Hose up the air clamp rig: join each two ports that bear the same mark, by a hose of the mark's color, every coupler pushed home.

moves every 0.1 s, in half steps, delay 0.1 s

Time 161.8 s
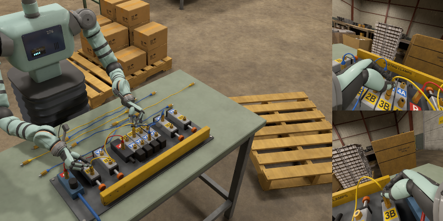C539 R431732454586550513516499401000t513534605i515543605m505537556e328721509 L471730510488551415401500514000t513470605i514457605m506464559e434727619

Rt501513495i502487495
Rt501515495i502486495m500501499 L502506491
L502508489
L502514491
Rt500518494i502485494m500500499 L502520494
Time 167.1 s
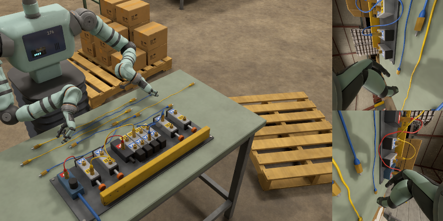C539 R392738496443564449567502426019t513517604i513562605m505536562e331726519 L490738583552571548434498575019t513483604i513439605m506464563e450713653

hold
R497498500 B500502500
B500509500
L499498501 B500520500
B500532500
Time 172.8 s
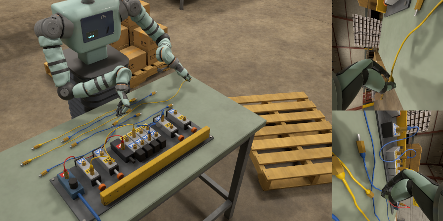C539 R448742544453580462565502424000t512535603i514542604m505537557e382726567 L534740619541584534431504573002t513471605i513449605m506464557e499718695

R522434469525502469500t501501502 L446448404464496519500t501484494i503515494e478526413
R524436467524502470500i500500501 L446450404463496521500t501483494m500500498e477518415
R522436469525500469500t501502499i500497499 L446450404461498519500m500499498
R520440472521500470500t501510496i501490496m500500499 L451454414466498518500i502515494
R510466485512500484500t502511496i502489496m500500497 L470472452481498510500
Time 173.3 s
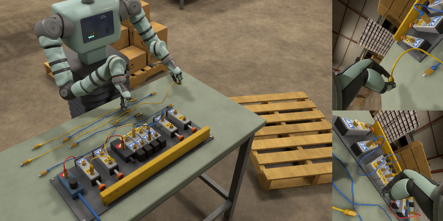C539 R456725536480597484565501424000t512534605i514543605m505537562e386722562 L519726591523597503427515567002t513471604i514449605m506463553e493724671

Rt501505499i501495499
Rm500500497 Lt501486495i502513495
Rm500500497 Lt500491497i501508497
R499496501500500500500t501504499i500499500m500500499 L499496501t500493498i500507498
Rt501503499i500501500m500500501
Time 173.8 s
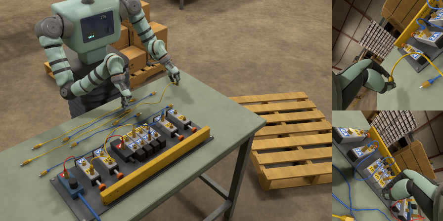C539 R457723535484598488565501424000t512533605i515541605m505537557e388721561 L517724587520598498426516566003t513471604i513449605m506463553e490725666

Rm500500503 Li501507498
Rt501505498i500498499 Li501508498
Rt501504499i500499500
Rt501503499i500501500m500500501
Rt501504499i501500500
Rt501506498i501497499m500500499
Rt501504499i500499500
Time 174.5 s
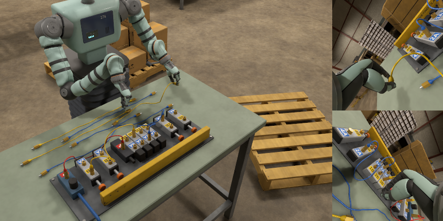C539 R457723535484598488565501424000t512533605i515542605m505537560e388721561 L517724587520598498426516566003t513471605i513448606m506463553e490725666

Rm500500499
Rt501505498i500499499
R500494497499498501500t501504498
R503486484493488505500t501497500i500505501m500500501
R501488477485480511500t501488500i499516501m500500502
R490510491476474518500t501483500i498524502m500500503
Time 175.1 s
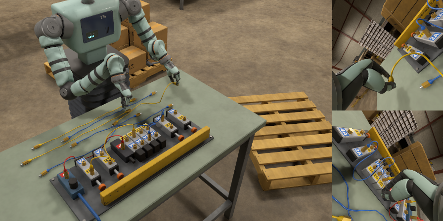C539 R457722533482597485568501426000t512533604i515542605m505537560e388720559 L517724587520598498426516566003t513471605i513448606m506463553e490725666

R474536511469472523500i498517500
R458562532466476526500t500491500i499509499
R453580547465480528500t500497500e443510495
R458584551465484528500i500500499
R467576546467490525500
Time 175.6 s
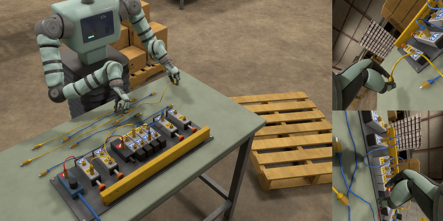C539 R449734536469582452583499444020t512516604i513562606m505537562e375719553 L517724587520598498426516566003t513471605i513448606m506463553e490725666

R480562538476496518500
R488546529484500515500t500501500i499499500
R494520516492500509500
R498504506
hold
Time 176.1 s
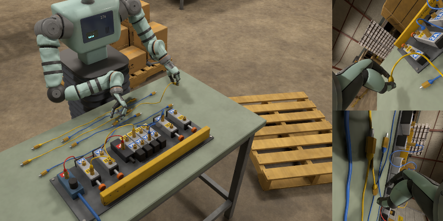C539 R444749544459564435585502448019t513517604i513561606m505537562e373724558 L517724587520598498426516566003t513471605i513448606m506463553e491725666

hold
R497496500
hold
hold
hold
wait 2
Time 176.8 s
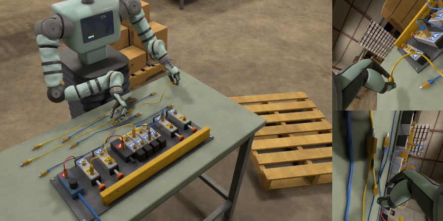C539 R444749544459564435585502448019t513517604i512561606m505537562e373724558 L517724587520598498426516566003t513471605i513448606m506463553e491725666

R500498503
hold
hold
R497514500t500501500i500498500
R497528497t500505500i500494500e498494490
R497526497e499494489
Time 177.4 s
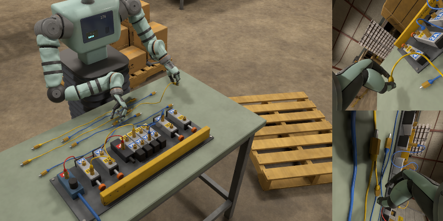C539 R444752544459564435585502448018t513518604i512560606m505537562e373724558 L517724587520598498426516566003t513471605i513448606m506463553e491725666

R497518500500500497500t500505500i500494500e500496494
R499508501t500504500i501493500
R499502501t500504500i501493500
Rt500504500i501492499
Rt500504500i501490499
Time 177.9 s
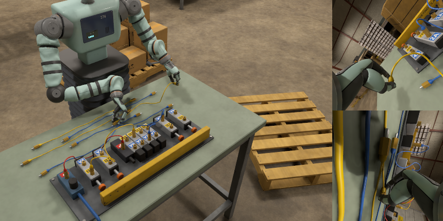C539 R444755544460564435585500448008t513524605i512555607m505537562e373723557 L517724587520598498426516566003t513471605i513448606m506463553e491724666

Rt500504500i502490499
Rt500505500i501496499
Rt500505499i502490497
R496502502t501512496i503483494m500500498
R497498503503502500500t502517494i504477492m500500497 L497492500
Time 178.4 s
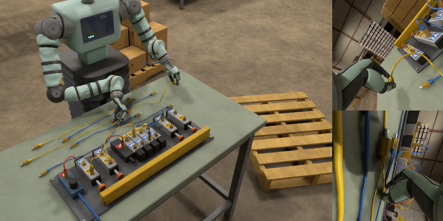C539 R444755544460564435585500448004t513528605i513552607m505537562e373723557 L517724587520598498426516566003t513471605i513448606m506463553e491725666

R501472508511502494500t502517494 L496472502496500504500
R506442511519504485500m500500497 L493448499491498508500
R516420500528506474500t502512495m500500497e504500501 L480436477481496512500
R526408486536508468500t502511495i502488494e511494494 L466438454471494514500e494488449
R531408468539510465500t500497501i499502501m500500504e521490489 L452460431467492513500e508484464
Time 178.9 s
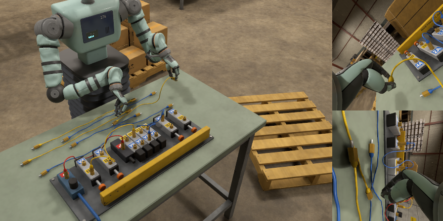C539 R447742545468580449583498444000t513534603i515541604m505537558e372723558 L514714583512598488424517562003t513471605i513448605m506463553e488725659

R534414458539510465500t500500502i499501501e523484483 L444484415462490512500t500491497i502509497e505486473
R537416452539508465500 L442494409460490512500t500489496i502511496e510486477
R537416452538508464500t500504501i500499500 L446496407461492514500t500487496i502512496e510482474
R536418454538510464500t501503499i501496499 L470498404467496519500t500486495i502513495e525468466
R529432461532508470500t502510496i502490496m500500499 L494498417477500520500t501484494i502515495e529464467
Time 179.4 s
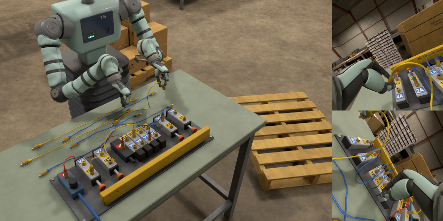C539 R458720534496599486576494436000t512533605i514543606m505537562e379719554 L499710557502590456416526548003t513471604i513449605m506463553e489720649

R514466481516504485500t501508497i501492497m500500497 L503498457488500511500
Rt501505498i501495498 Lt501484494
R499496504499500499500t501505499m500500497 Lt501487495i502513495
Rt501504499i501496499m500500497 Lt500492497i501509497
L500498503t500493498i501507498
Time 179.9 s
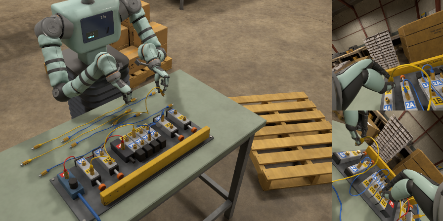C539 R462713530507600498574494433000t512534605i515542605m505537559e383716551 L499710548496586449414524546002t513471604i513449605m506463553e493716645

R499498501
hold
hold
hold
R496514520492492503500t500503499i500497499
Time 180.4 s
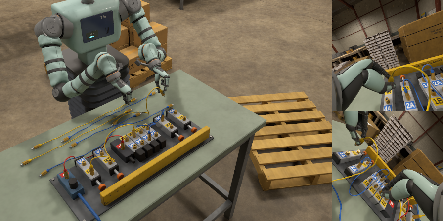C539 R461713530507600498574494433000t512534605i515542605m505537557e383716551 L500710548497586449414524546003t513471604i513449605m506463553e493716645

R491534537481484507500t500498499i499503500m500500502
R481548537470484513500t500488500i498513501m500500504
R470556527460488518500t501483500i499520501m500500505
R466560520454492521500i499520501
R464560513453494525500i500511499
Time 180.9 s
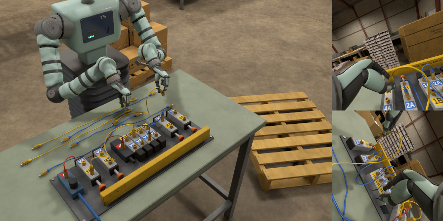C539 R456726536497596471582486445011t512522605i513554607m505537561e374720553 L500710548497586449414524546003t513471604i513449605m506463553e493716645

R464562513454496528500t500497500
R464564519456498528500i500501499e479506505
R466560529466498532500e494512516
R471556536478500537500t500501500i500500499e509520532
R478546537486502533500
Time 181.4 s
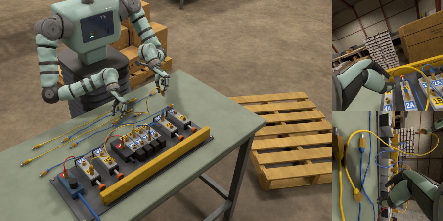C539 R446743541474573437588491453020t513517605i513562606m505537562e367722556 L500710548497586449414524546003t513471604i513449605m506463553e493716645

R485532529492502525500
R491516516495502514500
hold
R499498501 Lt502492498m500500501
hold
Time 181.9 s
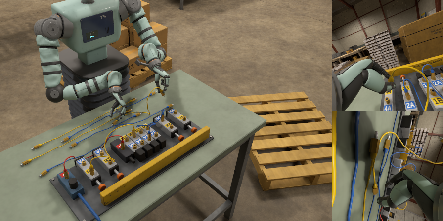C539 R443749545462564433587502452019t513517605i513561605m505537562e370726563 L500710548497586449414524546003t513471604i513449605m506463553e493716645

hold
hold
R500514503500498500500t500503500i500499500
R500530503t500505500i500496500
R499528501t500505500
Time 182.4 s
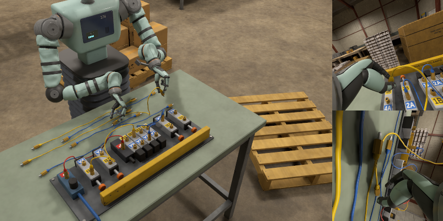C539 R443752546462564433588502452017t513519605i513561605m505537562e369726562 L500710548497586449414524546003t514471605i513449605m506463554e493716645

R499518501t500505500i500496500
R499508501t500505500i500496500
Ri500496500
Rt500504500i501495500
Rt500504500i501494500
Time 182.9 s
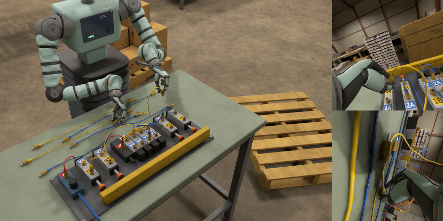C539 R443755546463564433588501452009t513526605i512558606m505537562e369726562 L500710549497586449414524546003t514471605i513449605m506463554e493716645

Rt500505500i501493500
R497502500t500505500i501493500 Lt499492498
Rt499505500i501491499
Ri501490499
Rt500504499i501491498
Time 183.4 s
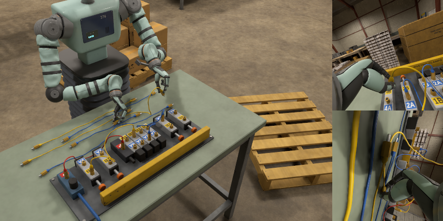C539 R443755546463564433588501452002t513531605i512555607m505537562e369726562 L500710548497586449414524546003t513471605i513449605m506463554e493716645

Rt501511496i502485495m500500498
R499490501505500497500t502518493i504479492m500500497 L489504509
R501462508515504489500t502520493i504478492e497500500 L472518526
R509430508523506480500m500500497 L453532547499500501500
R521410495531508474500t502513495m500500497 L437544565
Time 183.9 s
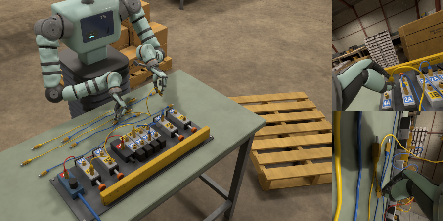C539 R444750547466571439587500451000t512537603i516543604m505537559e369726562 L496713552496586449414524546003t513471605i513449605m506463554e491718648

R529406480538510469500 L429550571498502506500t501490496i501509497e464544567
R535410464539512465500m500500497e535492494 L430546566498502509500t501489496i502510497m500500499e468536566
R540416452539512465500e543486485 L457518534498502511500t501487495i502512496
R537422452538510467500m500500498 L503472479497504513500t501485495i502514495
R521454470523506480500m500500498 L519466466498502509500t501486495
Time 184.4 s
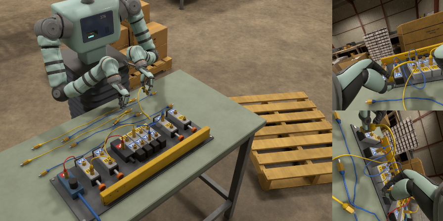C539 R454727539488595473581494441000t511538603i516543604m505537555e377725562 L481722565490584446413519546002t513471604i513449605m506463553e482728662

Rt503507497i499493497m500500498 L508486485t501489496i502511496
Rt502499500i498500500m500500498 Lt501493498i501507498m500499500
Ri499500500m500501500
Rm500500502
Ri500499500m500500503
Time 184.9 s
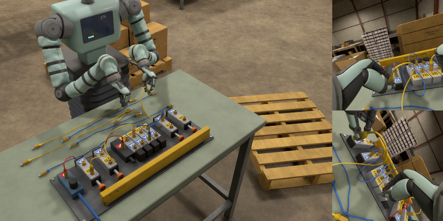C539 R456723537493598479579493439000t511535604i514545605m505537553e381724562 L483719561487583446413517547003t513471604i513449605m506462553e483726658

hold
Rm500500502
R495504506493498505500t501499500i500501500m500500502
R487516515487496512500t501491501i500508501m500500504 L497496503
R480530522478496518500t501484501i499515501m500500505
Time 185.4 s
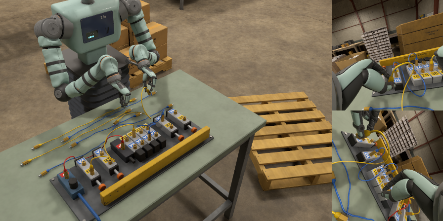C539 R455725537490596476580493441000t512535604i514546605m505537557e380724562 L483719561487583446413517547003t513471604i513449605m506462553e483726658

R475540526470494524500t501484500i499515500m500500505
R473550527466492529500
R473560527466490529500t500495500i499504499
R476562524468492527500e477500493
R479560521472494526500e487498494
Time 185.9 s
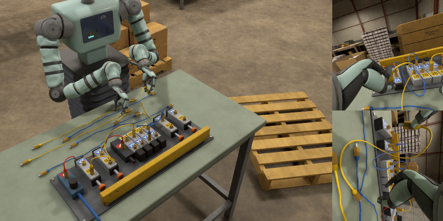C539 R448738543471580448585497448018t513518604i513561605m505537563e373726563 L483719561487583446413517547003t513471604i513449605m506462553e483726658

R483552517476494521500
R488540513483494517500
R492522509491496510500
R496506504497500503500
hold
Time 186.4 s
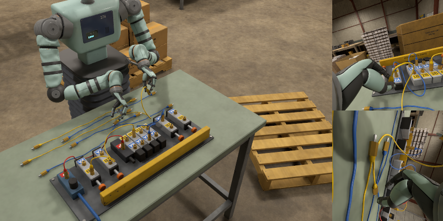C539 R444749546462564433588502452018t513518605i513561605m506537563e371726562 L483719561487583446413517547003t513471604i513449605m506462553e483726658

hold
hold
R500512500t500505500i500497500
R500528500t500506500i500496500
R499526501t500506500
R499518501t500505500i500496500
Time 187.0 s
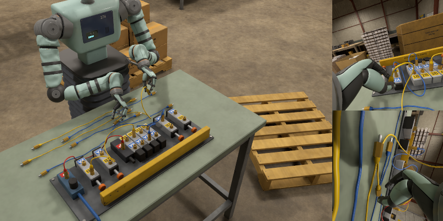C539 R444753546462564434587502451014t513521605i513559605m506537563e371726563 L483719561487583446413517547003t513471604i513449605m506462553e483726658

R499508501t500504500i500496500
R499500501t500505500i500496500
R499498501t500505500i500496500
Rt500505500i500496500
Rt500500499i500497500
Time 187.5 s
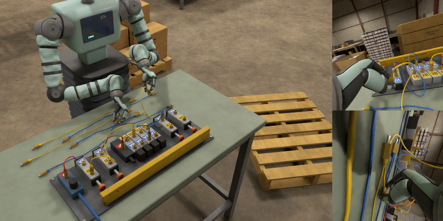C539 R444755546462564434587502451005t513527605i513554605m506537563e371726562 L483719561487583446413517547003t513471604i513449605m506462553e483726658

Rt501507498i501493499m500500499
Rt501514495i502487496m500500497
Rt502519494i503483494
Rm500500497
Rm500500497
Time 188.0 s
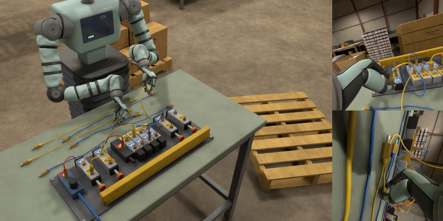C539 R444755546462564434587502451002t512530604i513552605m506537560e371726562 L483719561487583446413517547003t513471604i513449605m506462553e483726658

R502486504504500496500 L500490503
R505458510513502488500m500500497 L502472507499500501500e519490493
R510432506523506480500t502515494i503486494e505504507 L504456504498502506500e527482484
R521414495531508474500t501510496i501491496m500500497e514500505 L512446492496502507500e518480471
R528406477536510468500i501491496e526496501 L522454472496502510500e516476464
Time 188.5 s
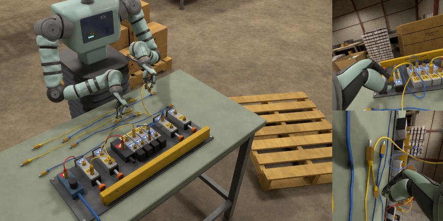C539 R446747547466574442586499450000t513537603i514545603m506537556e371727563 L484714562485582445413516547003t513471604i513449605m506462553e486724656

R532410461539512465500t500498502i499502502m500499507e534492495 L532484446496502510500e523472465
R535418451541510466500t500499502e539488489 L541506430495502509500i501508497e529470470
R535420448539510465500t500500502i500500502e546484487 L551508428495502509500t501490497i502510497e531466471
R535418448539512465500i500497500e547480486 L557504433495502509500t501489496i502511496e531462468
R535420451539510465500i500495500e542468471 L559500437495502509500t501487496i502512496
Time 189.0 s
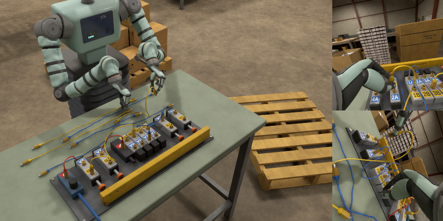C539 R456725537490597478580494440000t512536605i514547606m506536562e381724562 L494710546476579443413509548003t513471604i513449605m506462553e493716646

R521448470526506477500t501506498i501494498m500501499e519474469 L537496461t501485495i502514495
Rt501513495i502488495m500500498 L512496489t501484494i502516494
R496496502t501511496i502490496m500500497 L499496501t501487495i502513495
R497496503t501505498i501496498m500500497 Lt500492497i501508497
Ri501496499m500500497 Lt500494498i501507498
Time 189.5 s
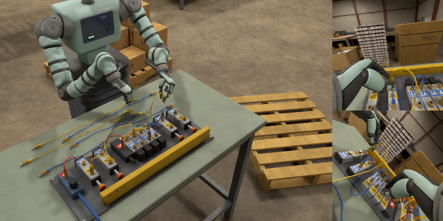C539 R461714531506600497575494435000t512537605i514545605m506536561e386720558 L502710537473577442413506549002t513470604i513449605m506462553e497711642

Rt501504498m500500497
Rt501504498 Lt501493498
Ri501496499
Rt501504499
R497500503499500501500t500503499i500497499
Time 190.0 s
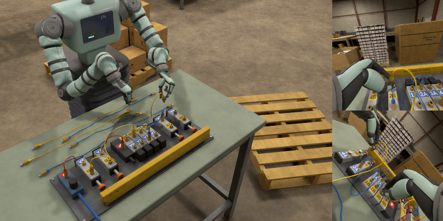C539 R462714531506600497575493435000t512536604i514545606m506536557e386720557 L502710537473577442413506549003t513471604i513449605m506462553e497711642

R495514506491498508500t500497500i499502500m500500502
R491530510481496515500t500487500i498511500m500500504
R484542518474494523500t500481500i499516500m500500505
R476550527468494527500
R471556533465492530500
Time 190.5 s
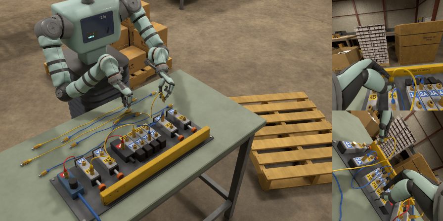C539 R459721532495599484578494438005t512527605i513553606m506536560e383721558 L502710537473577442413506549003t513471604i513449605m506462553e497711642

R471558536464492532500
R470560537464492532500
R470560537464492532500e479508505
R471560536468494530500t501500500e483506507 L499496501
R471558533472496526500e488508511
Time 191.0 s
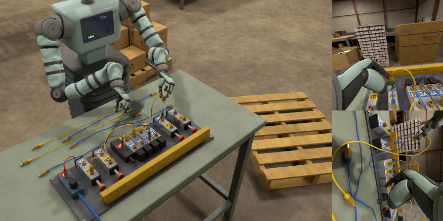C539 R451737541470581450584497445019t512517604i513561606m506536562e375725561 L502710537473577442413507549003t513471604i513449605m506462553e497711642

R475550528477496520500
R481538521484496515500
R491518513
R498504506
hold
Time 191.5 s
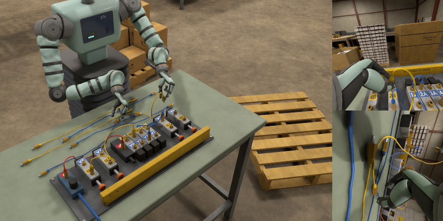C539 R445749546460564435586501449019t513517604i513561606m506536562e373727564 L502710537473577442413507549003t513471604i513449605m506462553e497711642

hold
R499496501500500500500
hold
hold
R497514500t500503500i500495499
R497530500t500505500i500493499
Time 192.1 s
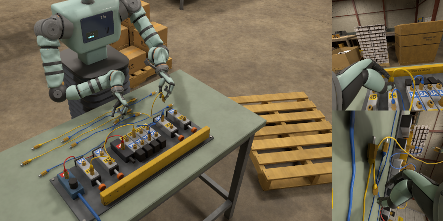C539 R445750547460564435586502449019t513517604i513561606m506536562e373727564 L502710537473577442413506549003t513471604i513449605m506462553e497711642

R499526501i500494500
R499518501t500504500i500496500
Rt500504500i500496500
R499500501i500495500
Rt499504500i500495500
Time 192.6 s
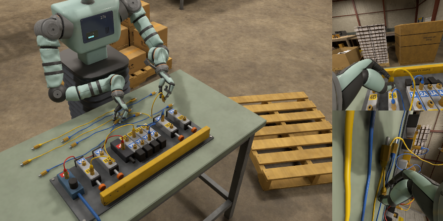C539 R445755546460564435586502449009t513523604i513554605m506536562e372727563 L502710537473577442413506549003t513471604i513449605m506462553e497711642

Rt499504500i500495500
Rt500504500i501494500
Rt500504499i501495499
Rt501510497i502488496m500500498
Rt502517495i503482493m500500497
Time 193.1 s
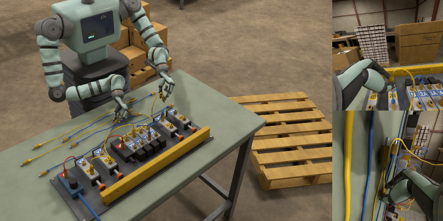C539 R445755547460564435586502449005t513525605i513550606m506536562e372727563 L502710537473577442413506549003t513471604i513449605m506462553e497711642

Rt502518494i503481493
Rm500500497
R499500501m500500497
R499498501
R499496501t502518494i503482492m500500497
R499492501
